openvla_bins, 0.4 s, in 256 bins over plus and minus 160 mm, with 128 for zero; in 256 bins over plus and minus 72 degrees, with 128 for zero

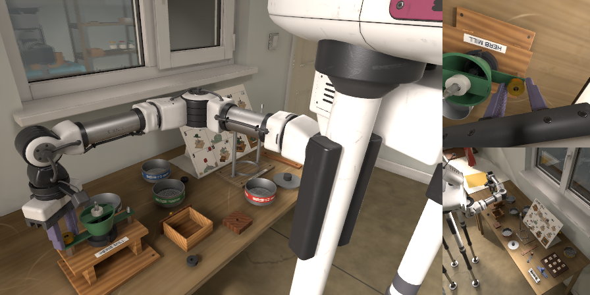R -342 197 630, -2 89 45, -23 44 -87, 34. Base. Camera 590, 2 -89 -45

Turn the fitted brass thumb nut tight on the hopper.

128 128 128 129 92 109 79 128 128 128
